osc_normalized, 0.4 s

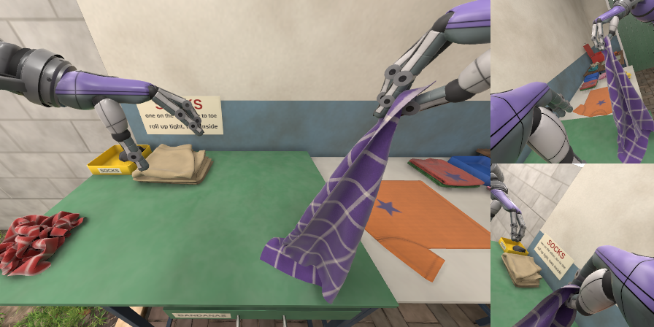R 389 -184 1242, 38 27 -88, 72 51 47, 0, tips 13 45 123, 21 52 126, 4 51 125, -13 47 122. L 424 128 1173, 1 -41 -91, -48 80 -36, 90, tips 15 4 125, 21 -101 126, 4 -102 125, -12 -101 121. Base. Head 0 35. Camera 183 0 1305, 82 0 -57, 0 -100 0

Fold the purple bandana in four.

[0.000, 0.000, 0.000, 0.000, 0.000, 0.000, 1.00, 0.000, 0.000, 0.000, 0.000, 0.000, 0.000, 0.000, 0.000, 0.000, 0.000, 0.000, 0.000, 0.089, -0.182, -0.338, -0.190, 0.203, 0.189, -0.64, 0.001, -0.040, 0.003, -0.001, 0.046, 0.002, 0.000, 0.049, 0.000, 0.000, 0.065, 0.003, 0.000, 0.000, 0.000, 0.000, 0.000]
